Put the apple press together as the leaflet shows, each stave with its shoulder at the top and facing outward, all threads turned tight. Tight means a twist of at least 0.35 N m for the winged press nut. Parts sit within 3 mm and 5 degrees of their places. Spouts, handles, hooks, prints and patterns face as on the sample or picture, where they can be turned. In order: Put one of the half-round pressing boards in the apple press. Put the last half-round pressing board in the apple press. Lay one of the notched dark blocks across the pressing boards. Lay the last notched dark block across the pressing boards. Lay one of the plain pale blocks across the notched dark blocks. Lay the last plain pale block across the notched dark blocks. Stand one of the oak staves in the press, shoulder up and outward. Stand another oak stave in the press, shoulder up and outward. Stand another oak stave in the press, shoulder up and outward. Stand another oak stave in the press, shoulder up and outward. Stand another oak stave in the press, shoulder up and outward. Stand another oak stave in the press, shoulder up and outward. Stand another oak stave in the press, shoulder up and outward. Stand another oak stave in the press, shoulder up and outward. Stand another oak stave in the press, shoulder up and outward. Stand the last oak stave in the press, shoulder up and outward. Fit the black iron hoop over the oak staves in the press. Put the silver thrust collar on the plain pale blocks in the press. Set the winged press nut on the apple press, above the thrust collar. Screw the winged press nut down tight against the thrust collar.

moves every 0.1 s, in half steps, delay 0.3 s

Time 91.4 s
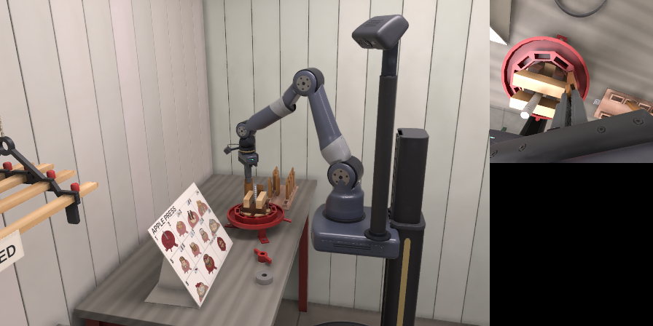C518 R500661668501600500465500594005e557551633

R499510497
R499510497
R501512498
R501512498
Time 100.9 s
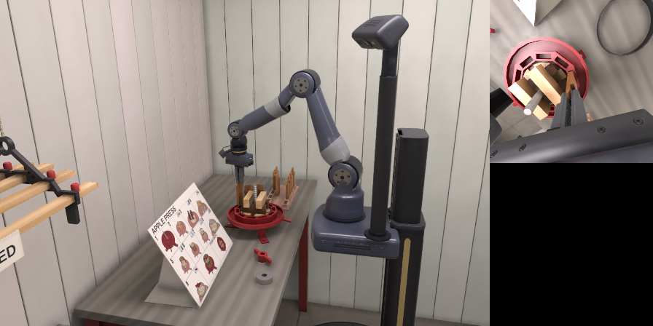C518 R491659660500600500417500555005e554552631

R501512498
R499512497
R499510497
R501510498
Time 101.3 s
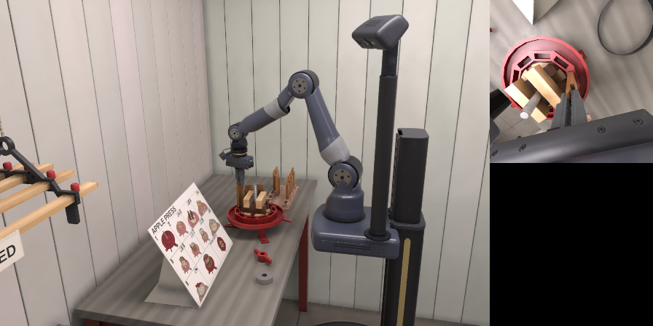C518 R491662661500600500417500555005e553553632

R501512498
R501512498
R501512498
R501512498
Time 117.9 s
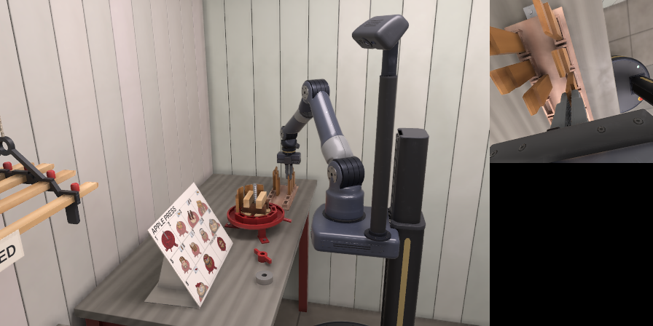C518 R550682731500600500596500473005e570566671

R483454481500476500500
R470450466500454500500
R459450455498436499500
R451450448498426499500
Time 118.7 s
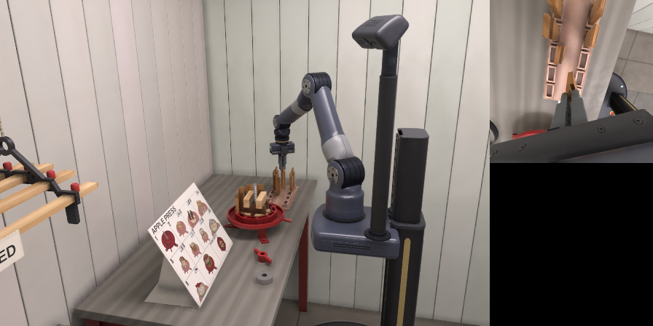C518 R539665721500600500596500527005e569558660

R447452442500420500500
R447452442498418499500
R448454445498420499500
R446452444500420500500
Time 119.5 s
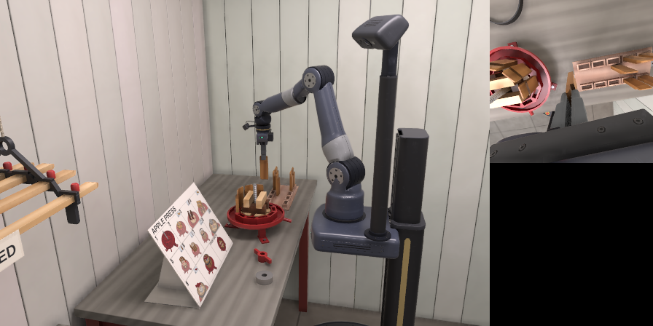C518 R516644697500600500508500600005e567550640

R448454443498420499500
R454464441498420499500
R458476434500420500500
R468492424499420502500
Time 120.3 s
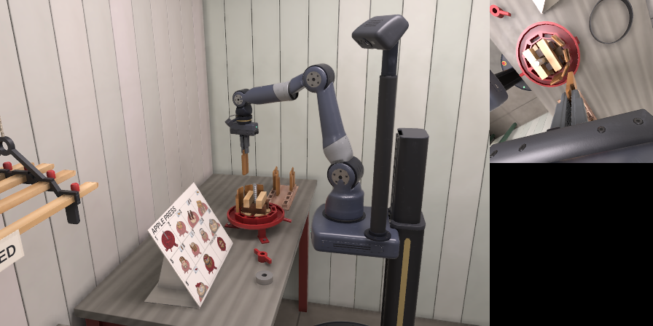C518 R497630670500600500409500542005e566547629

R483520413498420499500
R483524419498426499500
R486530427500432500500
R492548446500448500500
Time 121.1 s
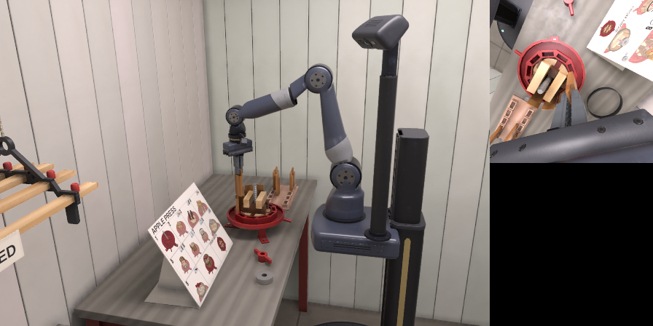C518 R491642639501600500420501441005e565547620

R504538501
R503520499
R501508498
R501502498
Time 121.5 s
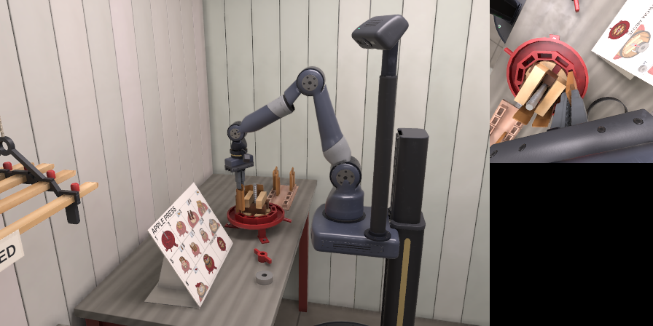C518 R492657639501600500422501438005e558549622

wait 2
R501502498499500502500
R501506498
R501510498
R499512497
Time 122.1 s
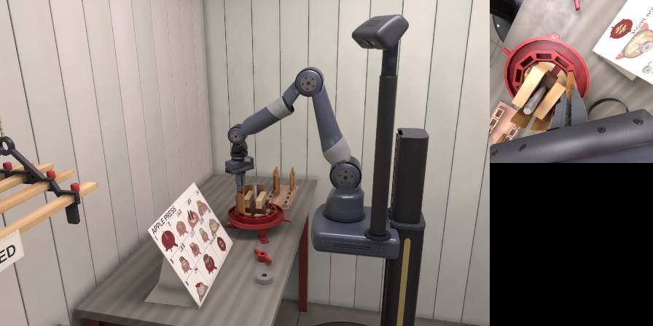C518 R492659639501600500422501438005e557550622

R501512498
R501512498
R501512498
R499512497
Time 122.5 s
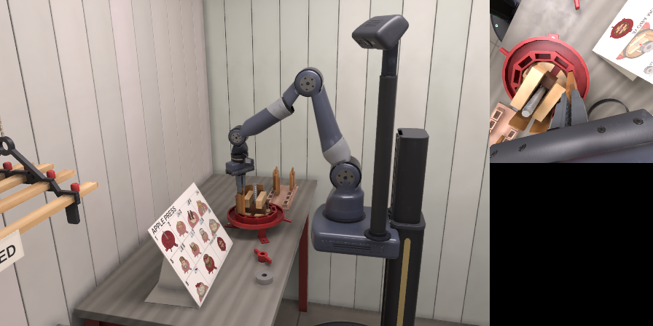C518 R492661639500600499422500438005e556550623

R501512498
R501512498
R501512498
R499510497
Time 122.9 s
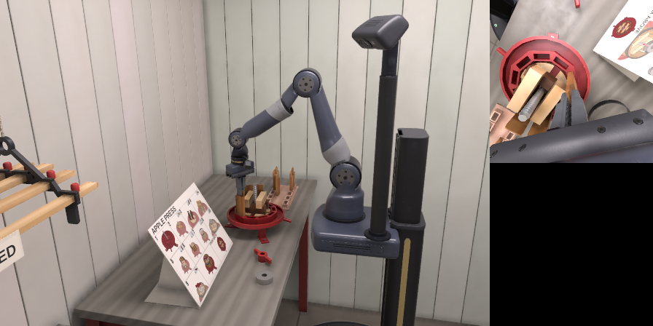C518 R492663639500600499422500438005e555551623

R499510497
R501512496
R501512498
R501512498
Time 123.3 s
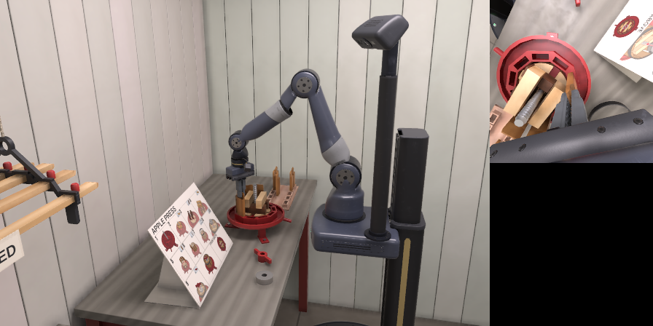C518 R492665639501600499422500438005e553551623

R499510497
R499506497
hold
R501502498
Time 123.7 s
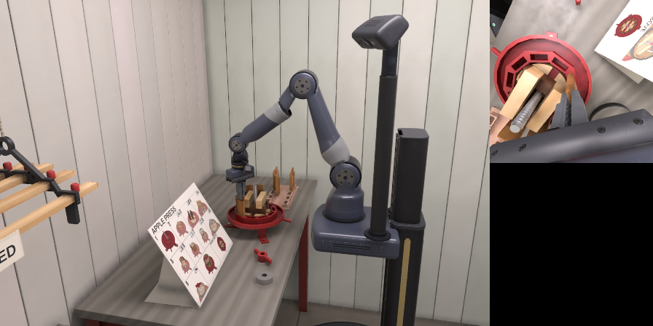C518 R492668639501600499422500438005e552552624

hold
hold
R501500498
R501500498500500500515
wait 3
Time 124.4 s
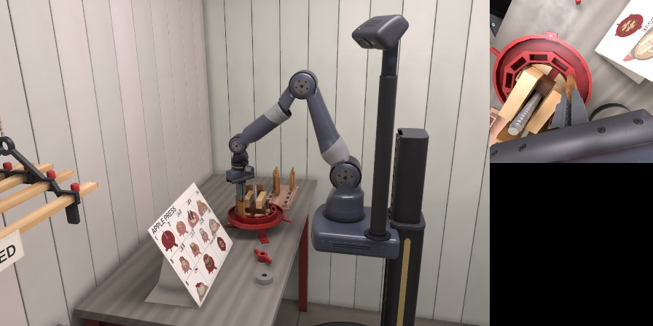C518 R492669639500600499422500438005e551552624

R499498497
R499492497
R501482498
R503468503
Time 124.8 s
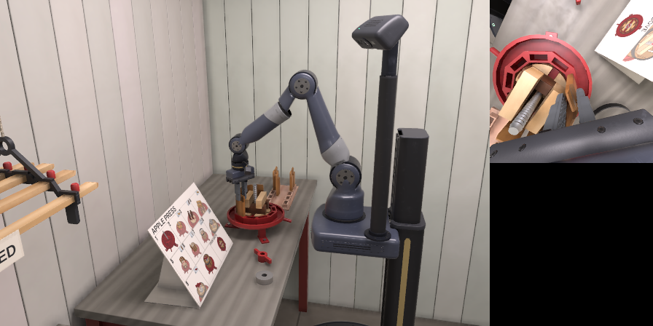C518 R492668639501600499422500438020e552552624

R505458515500504500500
R510462544500512500500
R516474574500520500500
R521486599500526500500
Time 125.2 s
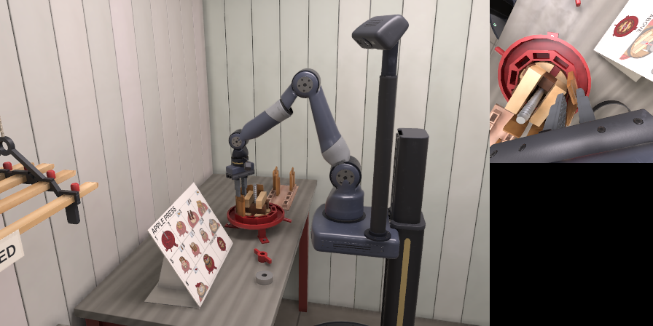C518 R492663640500600499422500438020e554551623

R525494611503530499500
R525498618503532499500
R526498616500532500500
R527498618500532500500
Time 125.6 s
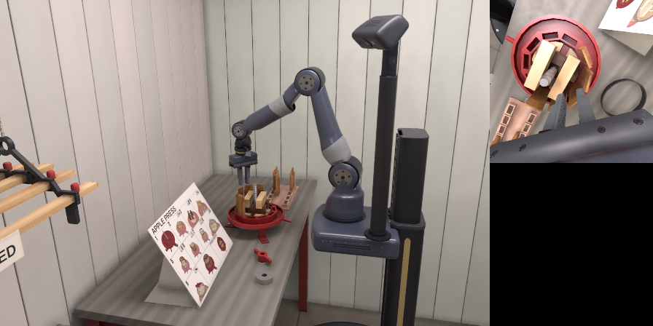C518 R496658658500600499413499451020e558550628

R526498620503532499500
R526498616503530499500
R528500615503532499500
R539506608502532501500
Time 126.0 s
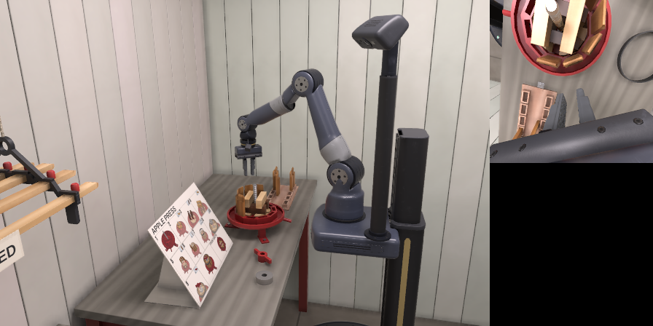C518 R501657684500600498403499474020e557553639

R550516601502530501500
R565526592501530498500
R574534582501528498500
R583540581502530501500
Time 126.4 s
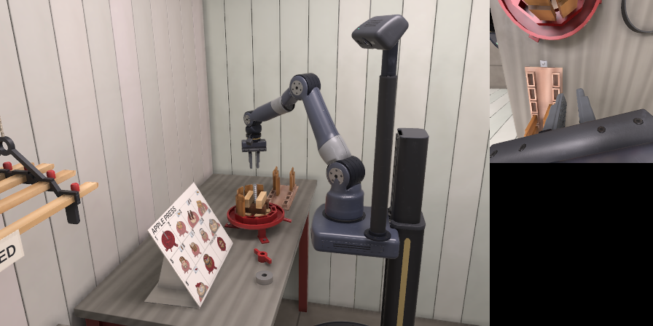C518 R509658709500600499400500498020e557558651

R581542576502528501500
R572540567503524499500
R556538552501520498500
R537530533500514500500
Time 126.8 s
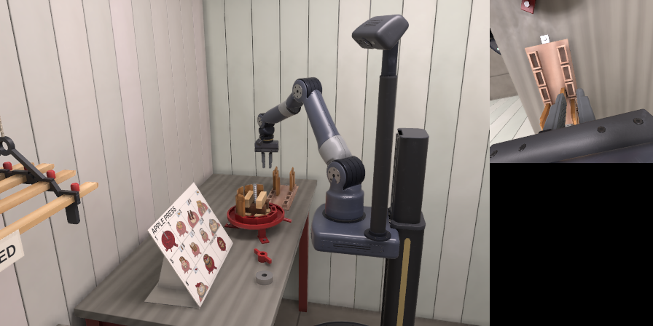C518 R525666727500600499402500520020e561563663

R516518514
R506508502
R501504498
R499502497
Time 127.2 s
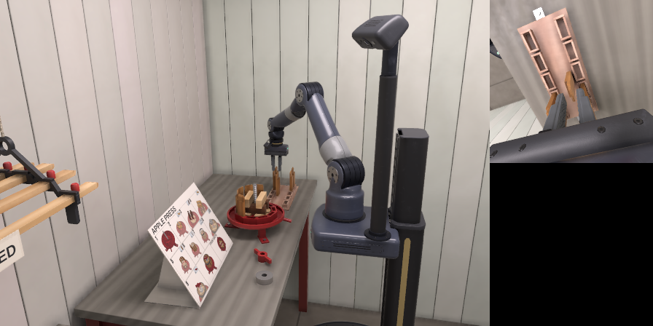C518 R535673738500600499405500532020e564569672

hold
hold
hold
R501508498
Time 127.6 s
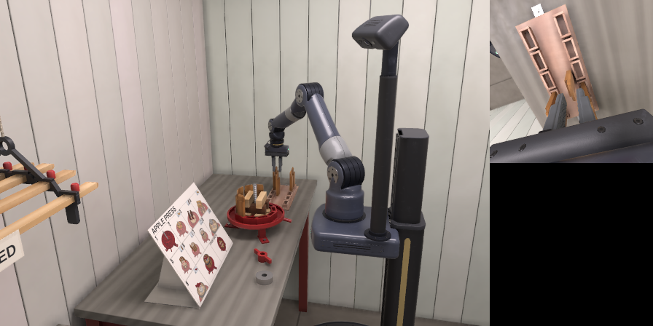C518 R536674738500600499405500532020e564569673

R501516498
R501526498
R501530498
R501526498
R499518497
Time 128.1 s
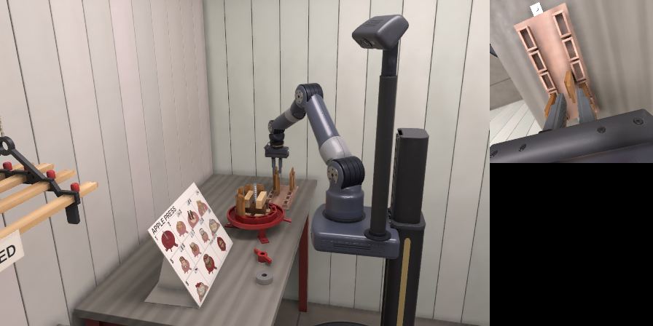C518 R536677738500600499405500532020e564570673

R499510497
hold
hold
R501498496500500500480
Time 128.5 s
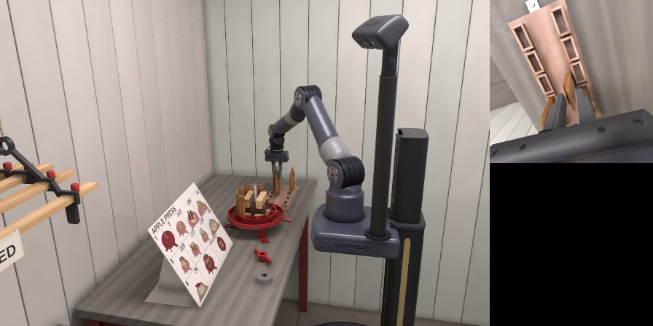C518 R535682738500600499405500532020e563572676

hold
hold
hold
hold
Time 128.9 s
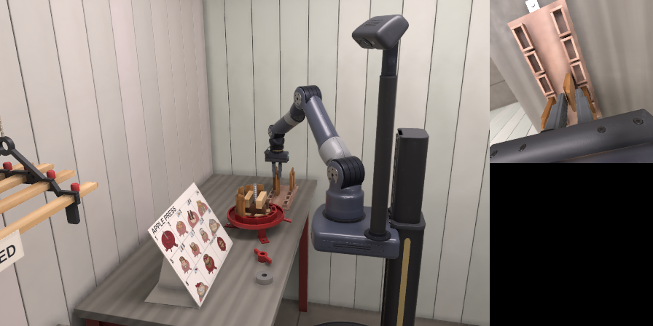C518 R536682738500600499405500532012e563572676

hold
R501492498
R499480496502502501500
R501460485502506501500
R502444471500514500500
R502430448500526500500
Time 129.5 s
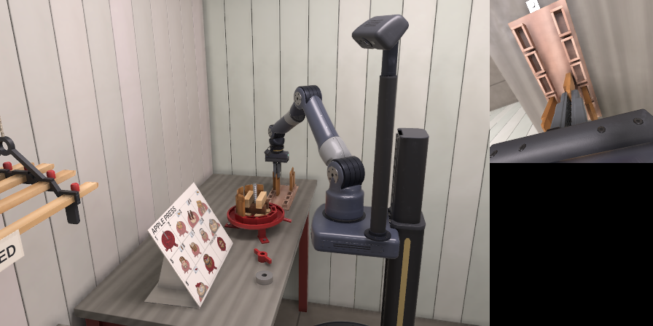C518 R536681738500600499405500532005e563572675

R503424422500538500500
R504416406500546500500
R504418401498548499500
R498426399498548499500
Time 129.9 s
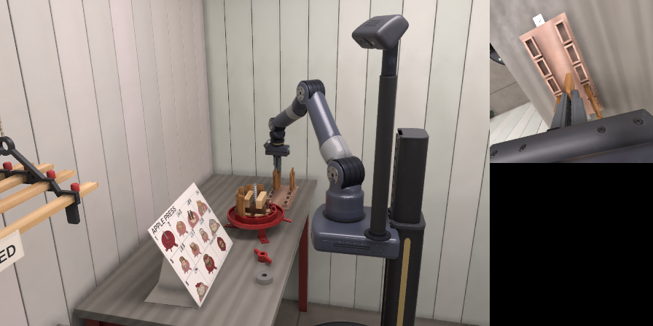C518 R536670732500600500409500542005e566564667

R490434394498546499500
R478444386498542499500
R468454382498540499500
R463464380498538499500
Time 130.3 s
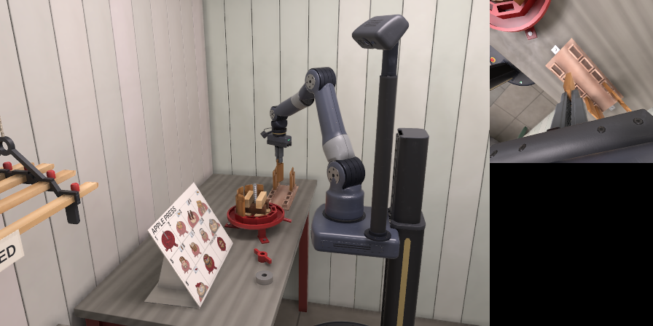C518 R536653712500600500429500571005e572551647

R460466381499536502500
R460466381499536502500
R461466379498536499500
R460466377498536499500
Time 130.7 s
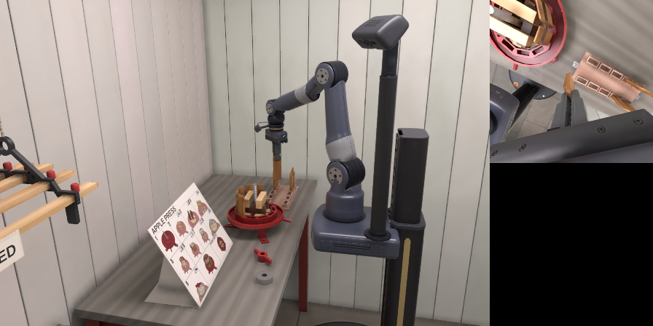C518 R531642687500600500454500589005e578545628

R458470381497536501500
R453480385497538501500
R445498395497538501500
R434526408498538499500
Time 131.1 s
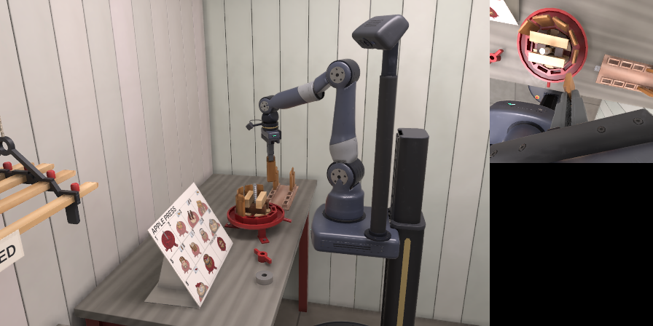C518 R523635662500600501479500598005e586543617

R429552425500538500500
R436570443499532502500
R452576463499524502500
R472580483497514501500
